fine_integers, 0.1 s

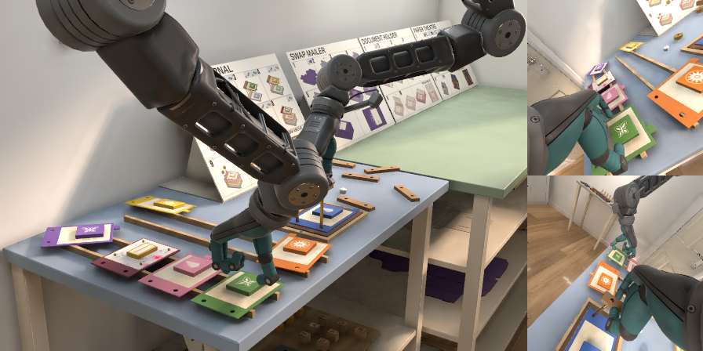R 117 -11 91, 0 -1 -100, -29 96 0, 7, tips 18 31 106, 18 62 108, 6 44 63, -10 42 56. L 5 249 30, 0 0 -100, -96 -28 1, 33, tips 16 -14 109, 16 -80 109, 6 -44 74, -10 -40 66. Base. Camera -704 787 496, 74 -60 -32, -63 -78 0
11736,-1118,9085,4610,-31031,89,724,1784,3098,10631,1799,6194,10779,635,4449,6323,-998,4212,5629,516,24905,3007,25114,-18776,-21,3265,1567,-1411,10868,1583,-7994,10941,618,-4357,7440,-1012,-4034,6599,0,0,0

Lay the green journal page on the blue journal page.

11814,-1181,8285,5017,-30973,89,0,1770,3371,10464,1826,5713,10588,636,4457,6323,-993,4133,5673,534,24909,3009,25114,-18777,-19,3305,1602,-1388,10909,1555,-7951,10911,620,-4375,7381,-1011,-4034,6610,0,-15,2
